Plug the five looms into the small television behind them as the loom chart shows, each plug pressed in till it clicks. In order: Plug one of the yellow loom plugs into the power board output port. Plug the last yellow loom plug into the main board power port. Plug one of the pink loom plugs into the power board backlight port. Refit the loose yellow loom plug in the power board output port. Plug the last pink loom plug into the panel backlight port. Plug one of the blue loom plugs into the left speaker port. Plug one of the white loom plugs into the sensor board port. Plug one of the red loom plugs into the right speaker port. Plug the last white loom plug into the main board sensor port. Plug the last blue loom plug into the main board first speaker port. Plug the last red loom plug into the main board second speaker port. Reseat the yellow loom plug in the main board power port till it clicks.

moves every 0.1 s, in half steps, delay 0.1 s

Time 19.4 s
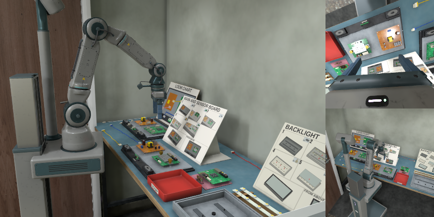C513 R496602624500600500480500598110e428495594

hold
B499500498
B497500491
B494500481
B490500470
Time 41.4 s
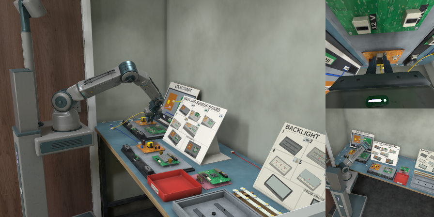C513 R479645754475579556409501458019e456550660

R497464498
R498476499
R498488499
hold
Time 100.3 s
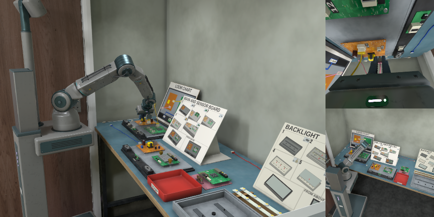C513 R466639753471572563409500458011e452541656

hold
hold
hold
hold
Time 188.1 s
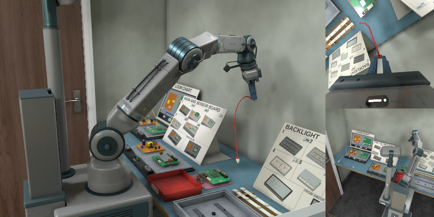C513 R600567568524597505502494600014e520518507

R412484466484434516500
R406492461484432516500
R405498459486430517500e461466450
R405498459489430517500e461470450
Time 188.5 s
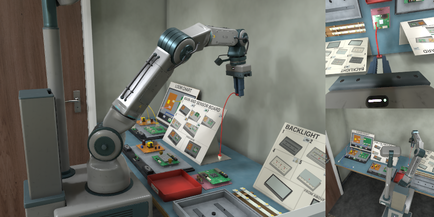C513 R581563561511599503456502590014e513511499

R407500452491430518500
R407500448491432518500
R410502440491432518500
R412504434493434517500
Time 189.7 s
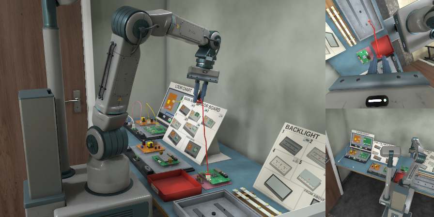C513 R536564530483598488402482493014e480495480

hold
hold
hold
hold
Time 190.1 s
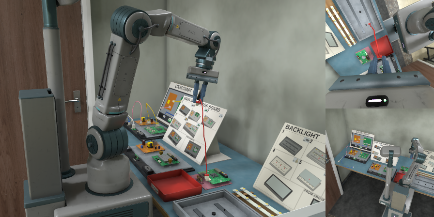C513 R536564530483598488402482493014e479495480

hold
hold
hold
hold
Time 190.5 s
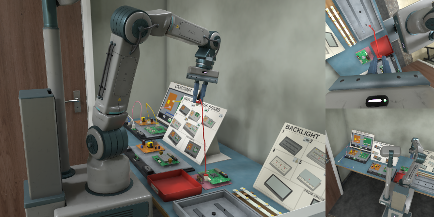C513 R536564530483598488402482493014e479495480

hold
hold
hold
hold
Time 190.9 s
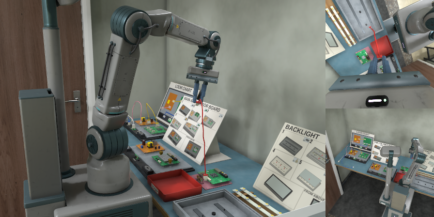C513 R536564530483598488402482493014e479495480

hold
hold
hold
hold
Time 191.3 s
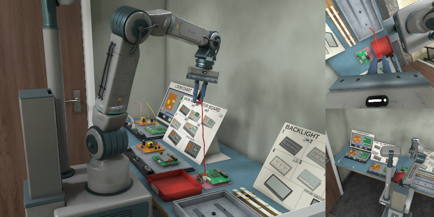C513 R536564530483598488402482493014e479495480

hold
hold
hold
hold
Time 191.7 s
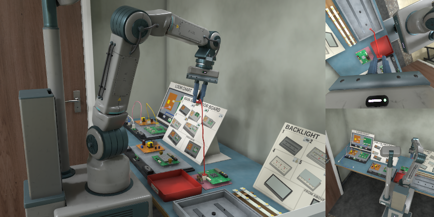C513 R536564530483598488402482493014e479495480

hold
hold
hold
hold
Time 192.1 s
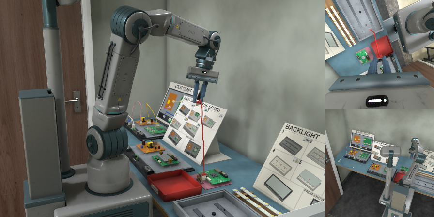C513 R536564530483598488402482493014e479495480

hold
hold
hold
hold
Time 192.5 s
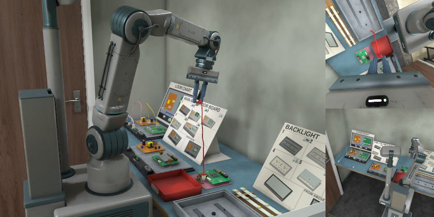C513 R536564530483598488402482493014e479495480

hold
hold
hold
hold
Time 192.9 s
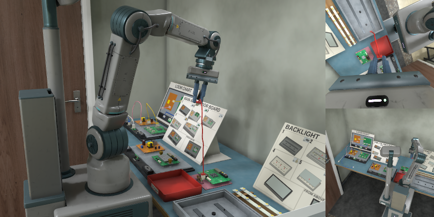C513 R536564530483598488402482493014e479495480

hold
hold
hold
hold
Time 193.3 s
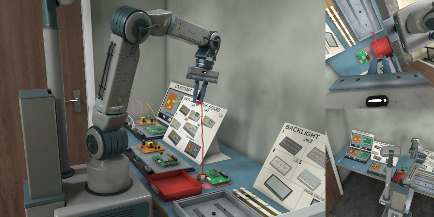C513 R536564530483598488402482493014e479495480

hold
hold
hold
hold
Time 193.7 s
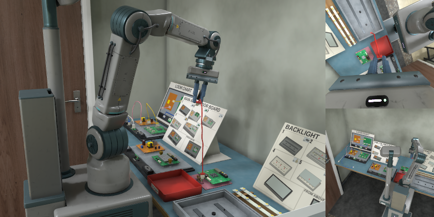C513 R536564530483598488402482493014e479495480

hold
hold
hold
hold
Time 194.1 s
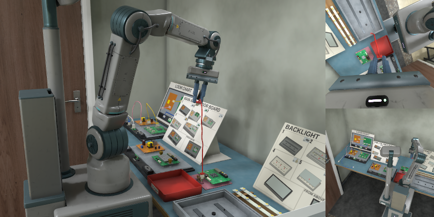C513 R536564530483598488402482493014e479495480

hold
R501498498 B500500501
R503498499 B499500502
R504500498 B499500504
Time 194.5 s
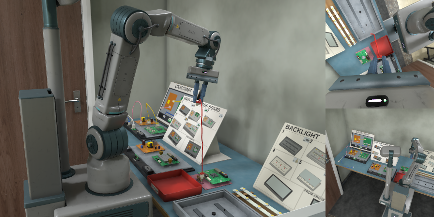C513 R536564530483598488402482493014e479495480

R504500498 B498500506
R507500497500502500500 B498500509
R508500498 B497500510
R511500495500504500500 B497500511
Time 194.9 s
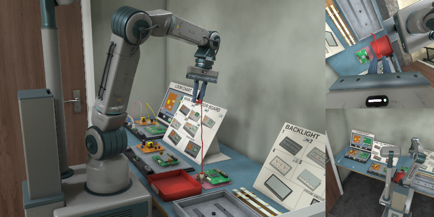C513 R535564531483598488402482492014e480496480

R513500492 B496500512
R514500490500504500500 B496500514
R515500488500504500500 B495500515
R518500488500506500500 B495500516
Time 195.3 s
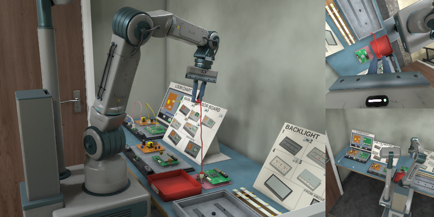C513 R535564532483598488402482491014e481496479

R519500486500506500500 B494500517
R520500484500506500500 B494500519
R523500484500506500500 B494500520
R524498482500508500500 B494500521
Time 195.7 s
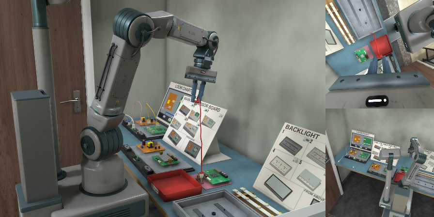C513 R534564532483598488402482490014e481497479

R525500481500508500500 B493500522
R526500479500508500500 B493500523
R526500479500508500500 B493500523
R529500478500508500500 B492500524
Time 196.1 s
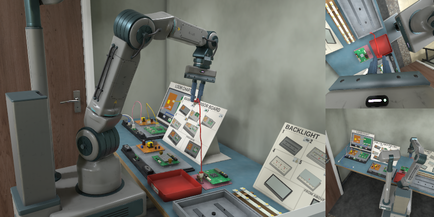C513 R534564533483598488402482489014e482498479

R530500477498510499500 B492500524
R528498476498510499500 B492500525
R530500477500510500500e517508485 B492500526
R531500475500510500500e517510485 B492500526
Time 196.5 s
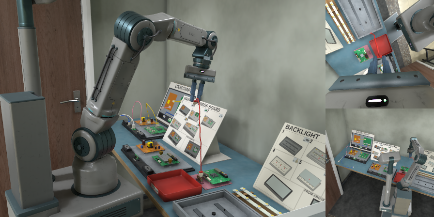C513 R534564534483598487402482489014e482500479

R532500473500510500500 B492500526
R531500475500510500500 B492500526
R531500475500510500500 B492500526
R530500472500510500500 B492500526
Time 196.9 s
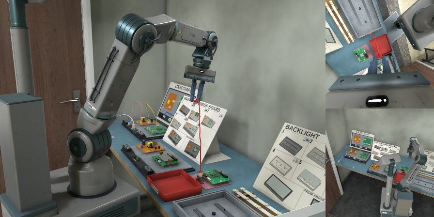C513 R534564534483598487402482489014e483502478

R532500473500510500500 B492500526
R531500475500510500500 B492500526
R531500475498510499500 B492500525
R529500474499510497500 B492500524
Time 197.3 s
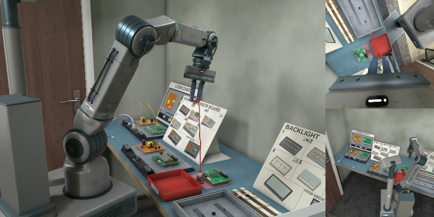C513 R533564534483598487402481489014e483503478

R529500474501510498500 B492500524
R529500474500510500500 B492500523
R529500474500508500500 B493500523
R528500476500508500500e516510487 B493500521
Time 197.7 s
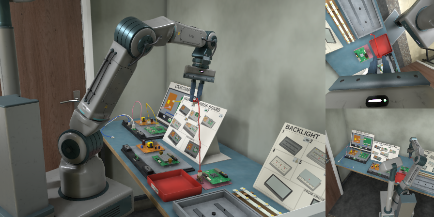C513 R533564534483598487402482489014e483504478

R527500477500510500500 B494500521
R527500477500510500500 B494500519
R524500478500508500500 B494500518
R522500478500508500500 B494500517
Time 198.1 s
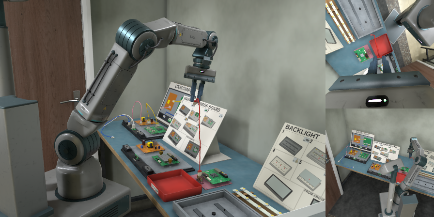C513 R534565533483598488402482490014e483506477

R520498477500508500500 B495500516
R520500480500506500500 B496500515
R518500483500506500500 B496500513
R518500483500506500500 B496500511
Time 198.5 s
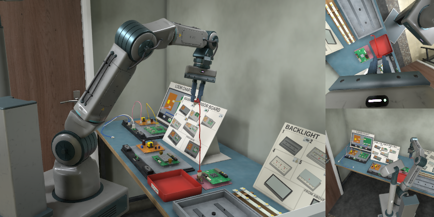C513 R534564532483598488402482490014e483507476

R516500484500506500500 B497500509
R514500486500504500500 B498500508
R511500488500504500500 B498500507
R509500489 B498500506
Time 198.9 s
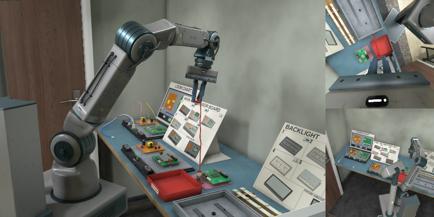C513 R535564531483598488402482491014e483507476

R507500490500502500500 B498500504
R506500492500502500500
R504500493
R503500495498502499500 B500500500
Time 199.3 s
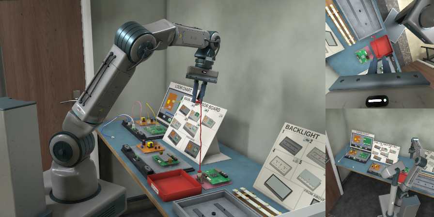C513 R535564530483598488402482492014e483507475

R502500497 B500500501
B500500503
R501498496 B500500505
R502500497500502500500 B500500506
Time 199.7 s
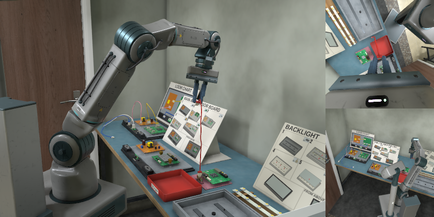C513 R535564530483598488402482492014e483507475

R503500495 B500500507
R504500493500502500500 B500500508
R505500489500502500500 B500500509
R506500487500504500500 B500500510
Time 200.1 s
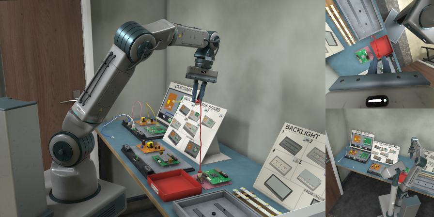C513 R535564531483598488402482492014e482507476

R507500486 B500500511
R509500487500504500500 B500500512
R510500485500504500500 B500500513
R509500482500504500500 B500500514
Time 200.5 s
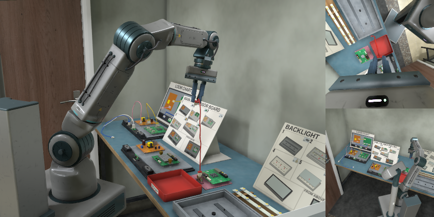C513 R535564532483598488402482491014e482507477

R512500479500504500500 B500500515
R513500477500506500500 B500500515
R513500477500506500500 B500500516
R514500476500506500500e506502484 B500500517
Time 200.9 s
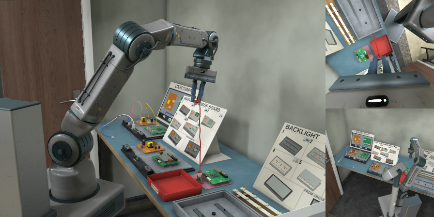C513 R534565532483598488402482491014e481507478

R514498476500506500500 B500500519
R515500474500508500500 B500500519
R516500472500508500500 B500500520
R515500469500508500500 B500500521
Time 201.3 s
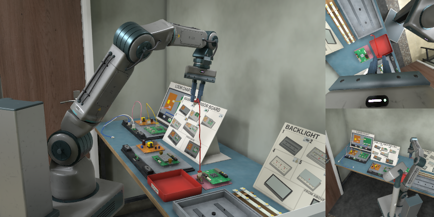C513 R534564533483598488402482490014e482508478

R518500469500508500500 B500500522
R518500469500508500500 B500500522
R519500467500508500500 B500500522
R519498464500508500500 B500500523
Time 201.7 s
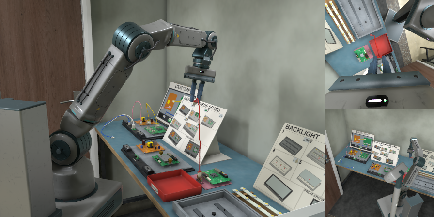C513 R534565533483598488402482490014e481508479

R519498464500508500500 B500500524
R520500466500510500500 B500500524
R522500464498510499500 B500500525
R523500462498510499500 B500500525
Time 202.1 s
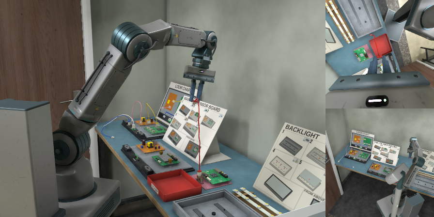C513 R533564534483598488402482489014e480508480

R521500461500508500500 B500500526
R521500461500510500500 B500500525
R524500461500510500500 B500500526
R524500461500510500500 B500500526
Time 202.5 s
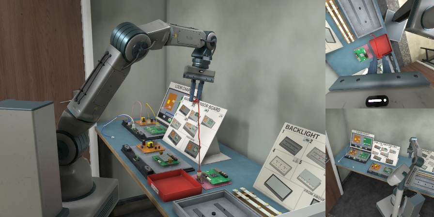C513 R533564534484598488402482489014e479508481

R522500459500510500500e506506480 B500500527
R523500458500510500500 B500500526
R523500458500510500500 B500500527
R525500459500512500500 B500500527
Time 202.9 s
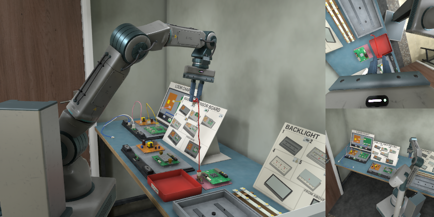C513 R533564534483598488402482489014e478509482

R524500461500512500500 B500500527
R523500458497510501500 B500500526
R523500458497510501500 B500500526
R523500458500510500500 B500500526
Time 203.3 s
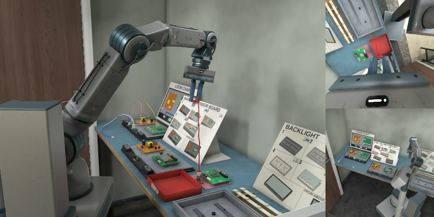C513 R533564534483598487402482489014e478509483

R525500459500510500500 B500500526
R525498459500510500500 B500500526
R524500461500510500500 B500500526
R522500459500510500500 B500500525
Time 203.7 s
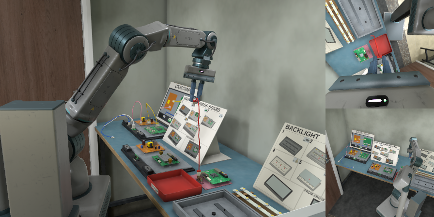C513 R533564534483598487402482489014e477509484

R522500459500510500500 B500500524
R522500459500512500500 B500500524
R523500462500510500500e506502480 B500500524
R522500464500510500500e506504480 B500500523
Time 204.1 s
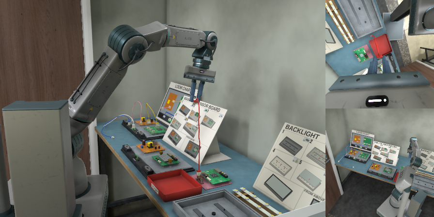C513 R533564534483598488402482489014e476509484

R522500464500510500500e505504482 B500500522
R520500463498510499500 B500500522
R519498464498508499500 B500500522
R519500464500508500500 B500500521
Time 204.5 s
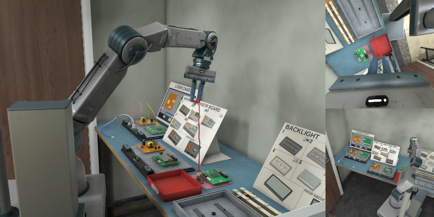C513 R534564533483598487402482490014e476510484

R519500467500508500500 B500500520
R519500467500508500500 B500500519
R518500469500508500500 B500500518
R518500469500508500500 B500500517
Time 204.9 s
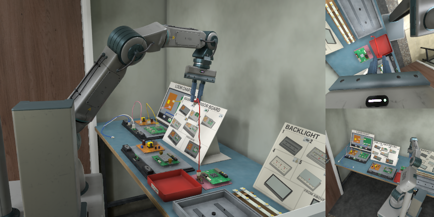C513 R534564533483598487402482490014e476510485

R517500471500508500500 B500500517
R514498471500508500500 B500500516
R513498473500506500500 B500500515
R514500476500506500500 B500500513
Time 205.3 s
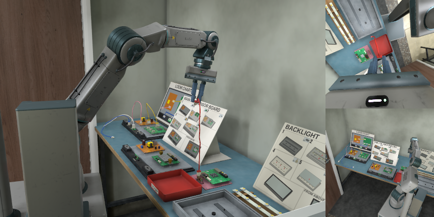C513 R534564532483598488402482491014e475510485

R513500477500506500500 B500500513
R512500479500506500500 B500500512
R511500481500506500500 B500500511
R511500481 B500500510
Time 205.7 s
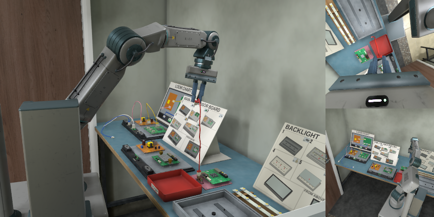C513 R535564532483598488402482491014e475511485

R511500481500504500500 B500500509
R509500482500504500500 B500500508
R507500486500504500500 B500500506
R508500488500504500500 B500500505
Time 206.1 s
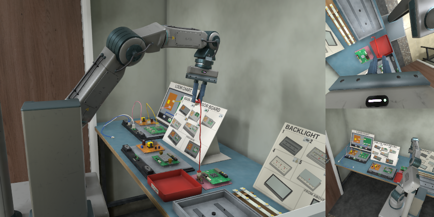C513 R535564531483598488402482492014e475511485

R507498490e504504491 B500500504
R504498491 B500500503
R503500492500502500500
R503502495 B500500501
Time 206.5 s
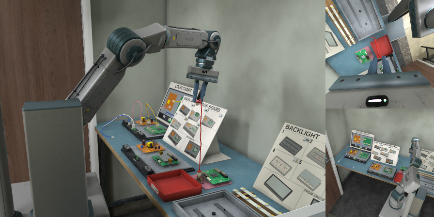C513 R536564530483598488402482492014e475511484

R502500497
R502500497
hold
hold
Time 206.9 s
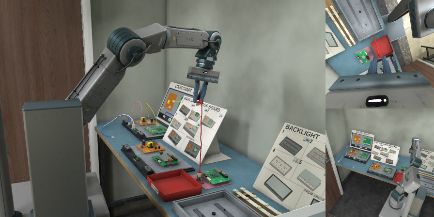C513 R536564529483598488402482493014e475511484

hold
hold
hold
hold
B502500500
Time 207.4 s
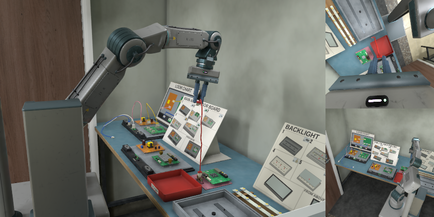C513 R536564529483598488402482493014e475511484

B508500500
B515500500
B523500500
B530500500
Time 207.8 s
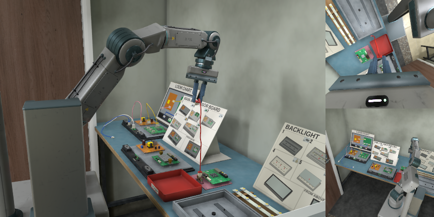C513 R535564533483598489402482493014e474511487

B537500500
B543500500
B549500500
B555500499
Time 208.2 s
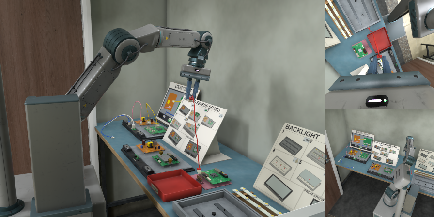C513 R529564548483598489402482493014e470511500

B560500499
B564500499
B568500500
B571500500
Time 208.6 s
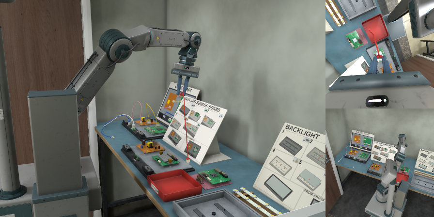C513 R521564571483598488402482493014e461511523

B573500500
B575500499
B576500499
B577500499
